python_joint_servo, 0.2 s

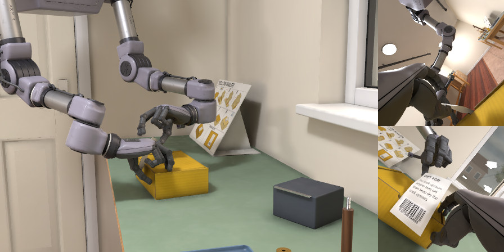R joints 3 -3 77 68 -56 -88, 467 -55 871, 28 44 -85, 45 73 52, 47, tips 15 16 124, 23 77 125, 5 78 125, -11 40 66, -27 38 59. L joints 10 -2 73 82 -98 -117, 389 0 950, 7 -77 -63, 38 61 -70, 43, tips 15 -17 124, 23 -75 126, 5 -75 125, -11 -40 66, -27 -38 60. Torso joints 725. Base. Camera 1241 -899 1180, -61 78 -16, 79 62 -1
right.servo_j([0.055, -0.046, 1.336, 1.188, -0.971, -1.543])
right.gripper.move(0.047)
right.move_thumb(0.015, 0.016, 0.124)
right.move_index(0.023, 0.077, 0.125)
right.move_middle(0.005, 0.078, 0.125)
right.move_ring(-0.011, 0.040, 0.066)
right.move_little(-0.027, 0.038, 0.059)
left.servo_j([0.182, -0.039, 1.268, 1.425, -1.717, -2.050])
left.gripper.move(0.043)
left.move_thumb(0.015, -0.017, 0.124)
left.move_index(0.023, -0.075, 0.126)
left.move_middle(0.005, -0.075, 0.125)
left.move_ring(-0.011, -0.040, 0.066)
left.move_little(-0.027, -0.038, 0.060)
torso.move(0.725)
base.move(0.000, 0.000, 0.000)

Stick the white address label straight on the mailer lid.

right.servo_j([0.063, -0.053, 1.314, 1.161, -0.968, -1.532])
right.gripper.move(0.046)
right.move_middle(0.005, 0.076, 0.127)
left.servo_j([0.166, -0.015, 1.320, 1.455, -1.730, -2.015])
left.move_thumb(0.016, -0.017, 0.125)
left.move_index(0.023, -0.074, 0.126)
